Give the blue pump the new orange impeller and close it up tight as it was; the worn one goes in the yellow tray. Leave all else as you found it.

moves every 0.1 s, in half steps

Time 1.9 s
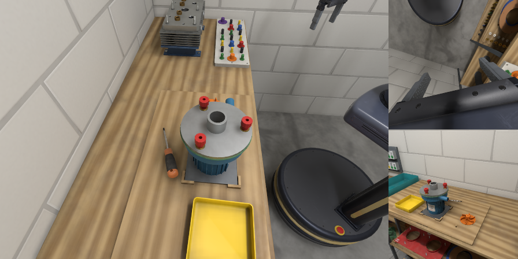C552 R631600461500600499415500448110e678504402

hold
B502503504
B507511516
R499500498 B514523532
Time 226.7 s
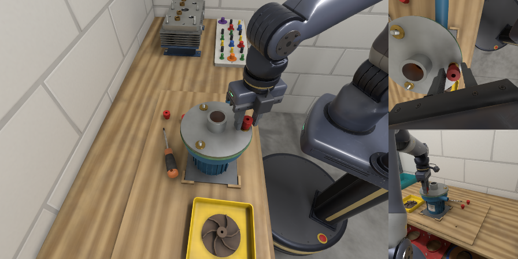C552 R532600327500600500592500539035e604506354

R501500502500380500500
R501498502500380500500
R501498502500394500465
R501498502500480500500
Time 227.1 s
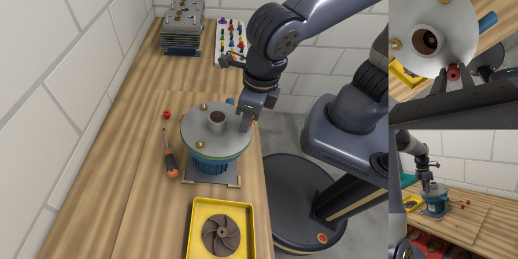C552 R532600327501600500540500592026e604506354

R501500502500568500500
R501500502500612500500
R501500502500620500500
R501500502500622500500
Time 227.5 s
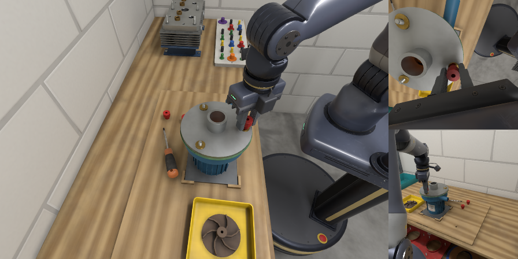C552 R532600327500600500594500534025e604506354

R501500502500618500500
R501500502500618500500
R501500502498622501500
R500500500498622501500
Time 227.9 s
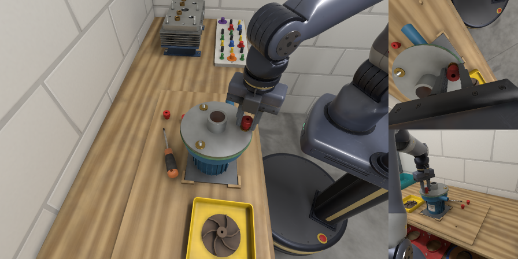C552 R532600327500600500586500448025e604506354

R500500500500620500500
R500500500498620501500
R500500500498620501500
R500500500498622501500
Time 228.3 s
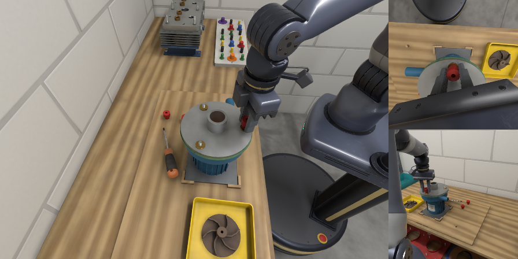C552 R532600327500600500514500401025e604506354

R500500500498622501500
R500500500498622501500
R500500503498618501500
R500500503498622501500
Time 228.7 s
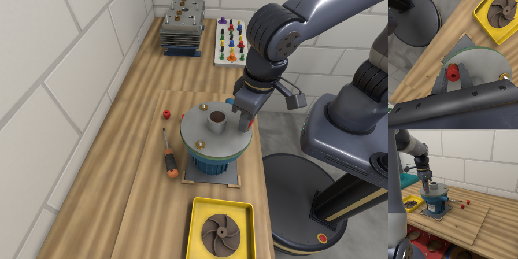C552 R532600327501600500431501428025e604506354

R500500503498622501500
R500500503498620501500
R501500502498620501500
R501500502498622501500
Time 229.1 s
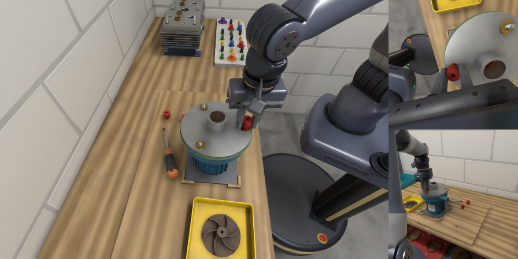C552 R532600327501600500400501509025e604506354

R501500502498620501500
R501500502500620503500
R501500502500612503500
R501500502500570503500
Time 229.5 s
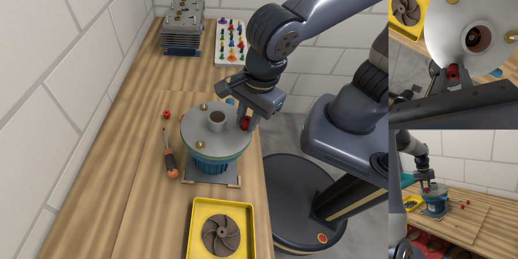C552 R532601327501600500435501576025e604506354

hold
hold
R501500502500500500500
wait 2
R501500502501450502510
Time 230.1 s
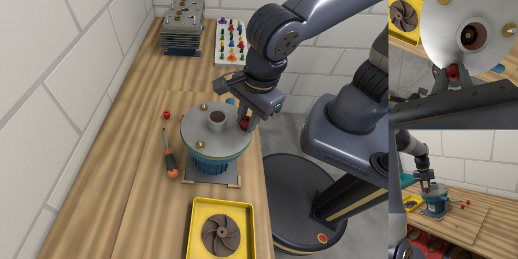C552 R532601327501600500443500582025e604506354

R501500502501400502500
R501500502500382500500
R503498503500380500500
R503498503500380500500
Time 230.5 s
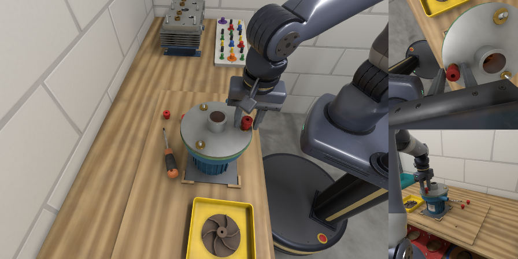C552 R532601327500600500400500505035e604506354

R501498502500380500500
R500498500500380500500
R501498502500380500500
R503498503501378502500
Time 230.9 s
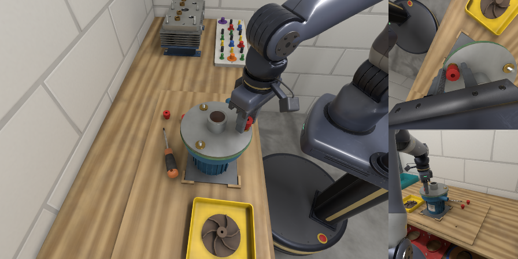C552 R532601327500600500434500425035e604506354

R501500502501380502500
R501500502500378500500
R501498502500380500500
R501498502500380500500
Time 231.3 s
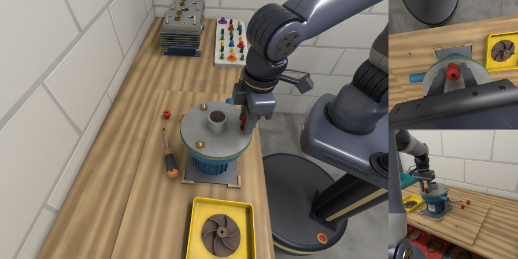C552 R532601327500600500518500402035e604506354

R503498500500380500500
R501500502500380500500
R501500502501378502500
R501500502501382502500
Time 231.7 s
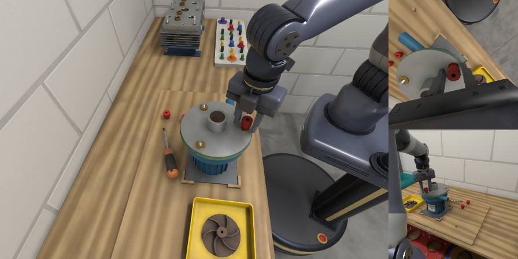C552 R532601327500600500588500452035e604506354

R503498500500380500500
R503498503502378499500
R501498502501382502500
R501498502501378502500
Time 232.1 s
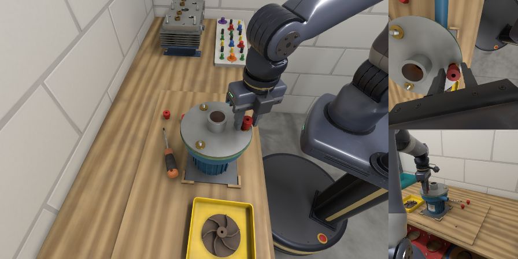C552 R532601327500600500592500538035e604506354

R501498502500380500500
R501500502500378500500
R501500502500398500464
R501498502500480500500
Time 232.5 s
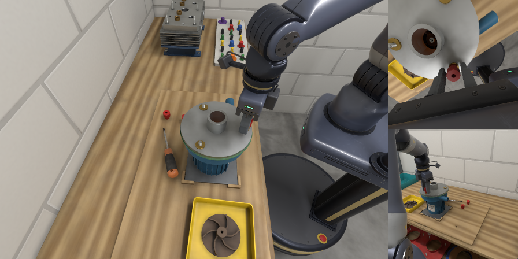C552 R532601327500600500542500591034e604506354

R501498502500570500500
R503500500500612500500
R503500500500620500500
R503500500500620500500
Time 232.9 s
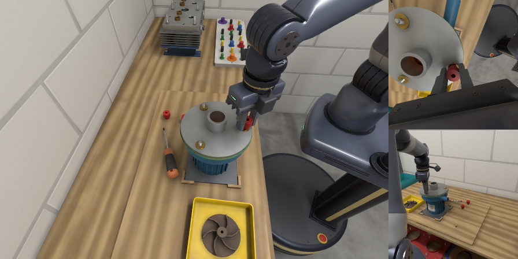C552 R532601327500600500589500545026e604506354

R501500502498620501500
R500500500498622501500
R500500500498622501500
R500500500498622501500
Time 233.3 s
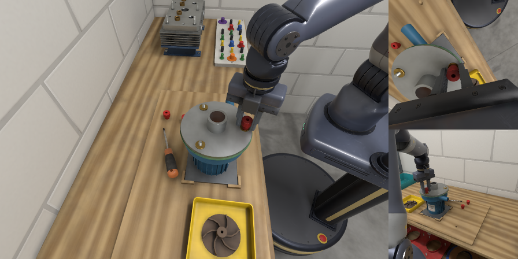C552 R532601327501600500586500449026e604506354

R500500500498620501500
R500500500498622501500
R500500500498622501500
R500500500498620501500
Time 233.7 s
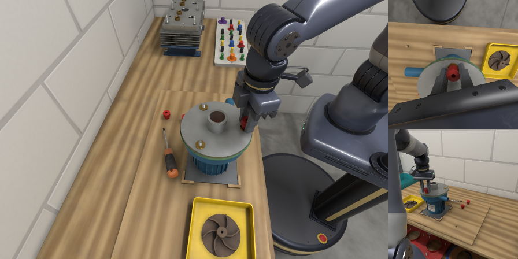C552 R532601327501600500525500403026e604506354

R498500501498622501500
R498500501498622501500
R498500501498622501500
R500500503498622501500
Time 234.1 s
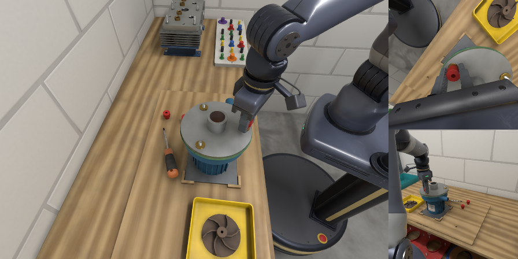C552 R532601327501600500431501427026e604506354

R500500503498620501500
R500500503498622501500
R500500503498620501500
R500500503498622501500
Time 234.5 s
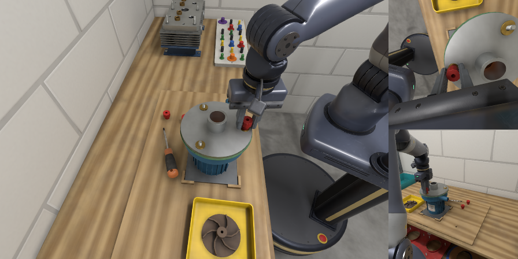C552 R532601327501600500400501509026e604506354

R500500503500622500500
R501500502500620500500
R501500502500612500500
R501500502500570500500
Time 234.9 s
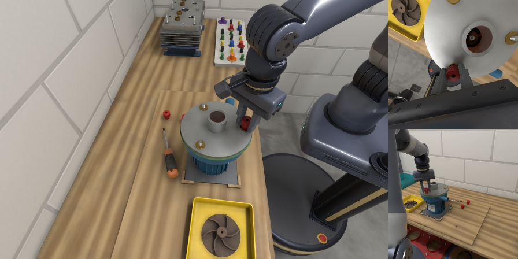C552 R532601327501600500434501575026e604506354

hold
R503500503500504500500
hold
R503500503500492500510
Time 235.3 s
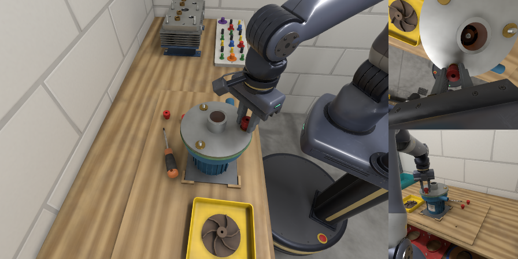C552 R532601327501600500443500582026e604506354

R503500503501450502509
R501498502501406502500
R500498500500386500500
R501498502500378500500
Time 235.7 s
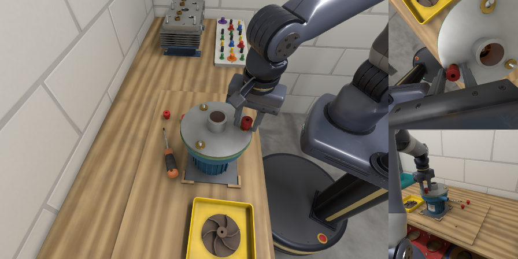C552 R532601327500600500404500527035e604506354

R501500502500378500500
R501498502500380500500
R501498502500380500500
R501498502500380500500
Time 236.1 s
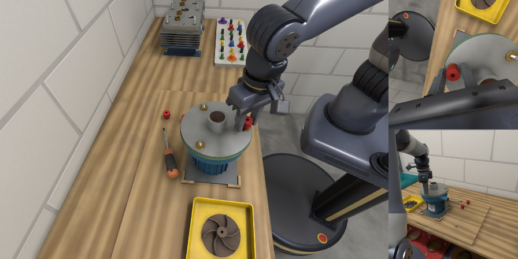C552 R532601327500600500413500451035e604506354

R501500502500380500500
R501500502500378500500
R503500500500380500500
R503498500500380500500
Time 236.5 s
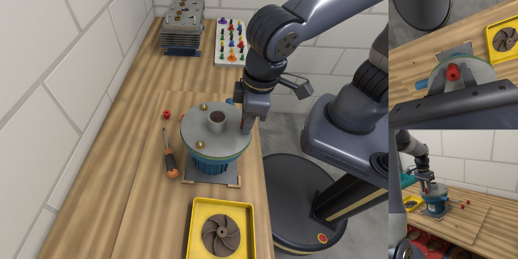C552 R532601327500600500495500400035e604506354

R501498502501380502500
R501498502501378502500
R501498502500380500500
R501498502500378500500
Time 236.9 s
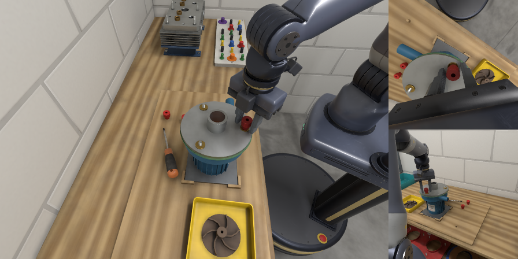C552 R532601327500600499575499434035e604506354

R503500503501382502500
R503500503501382502500
R501498502502380499500
R500498500502380499500
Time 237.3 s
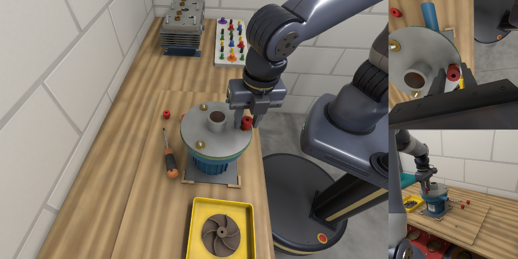C552 R532601327501600500599499517035e604506354

R503500500500380500500
R503500503498394501465
R501498502498478501500
R501498502500570500500
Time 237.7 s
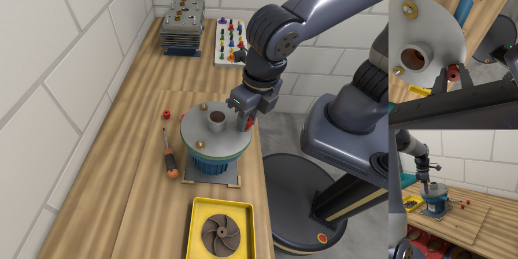C552 R532601327500600500579500561026e604506354

R501498502500614500500
R501498502500618500500
R501498502500622500500
R500498500500622500500
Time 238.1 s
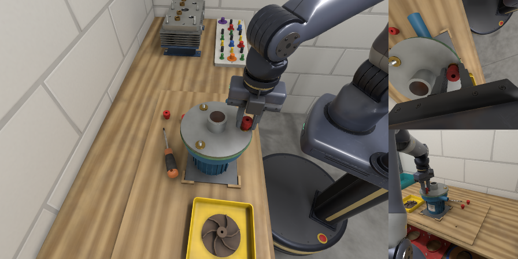C552 R532601327500600500595500469025e604506354

R500498500500622500500
R500498500500620500500
R500498500498620501500
R500498500498618501500
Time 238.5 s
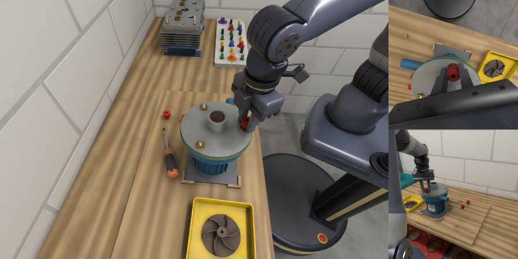C552 R532601327500600501535500406025e604506354

R500498500498618501500
R500498500498622501500
R498498501498624501500
R498498501498618501500
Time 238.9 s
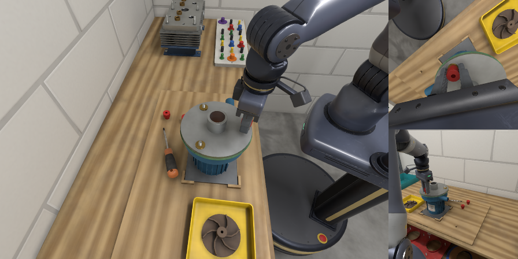C552 R532601327501600501458501409025e604506354

R500498503498604501500
R500498503498590501500
R500498503498580501500
R500498503498578501500
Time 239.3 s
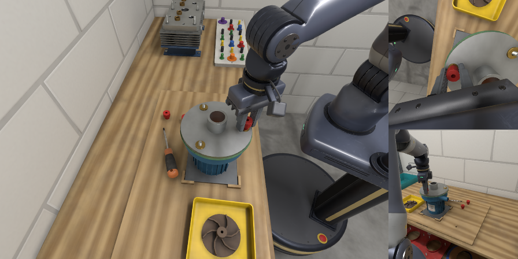C552 R532601327501600500407501464025e603506354

R500498503498580501500
R500498503500580503500
R500500503500580503500
R500500503500580503500
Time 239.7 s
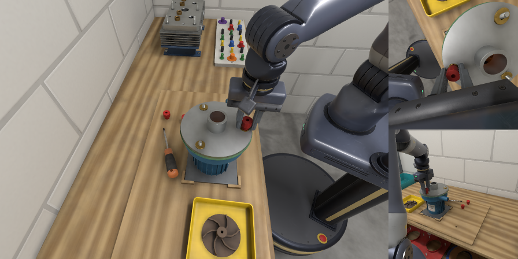C552 R532601327501600500401501516025e603506354

R500500503500580503500
R501500502500578503500
R501498502500496500500
hold
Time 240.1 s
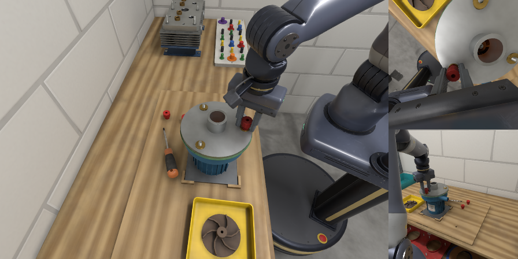C552 R532601327501600500413501549026e604506354

hold
hold
hold
R501500502500498500510
hold
